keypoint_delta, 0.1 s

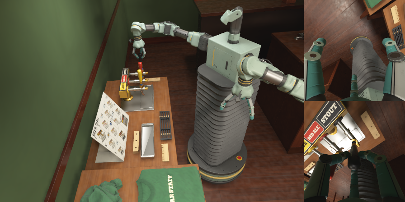R -164 858 1579, 1 100 0, 93 -1 37, 24, tips 0 -21 146, 17 9 146, -17 10 146. L 370 753 797, 0 100 0, -100 0 4, 142, tips 0 82 147, 71 -41 147, -71 -41 147. Base. Camera 1204, -5 65 76, 100 8 0

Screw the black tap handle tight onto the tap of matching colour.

R501514500513500506485500495t500511495i485490492m516493492 L500500500 B500500500
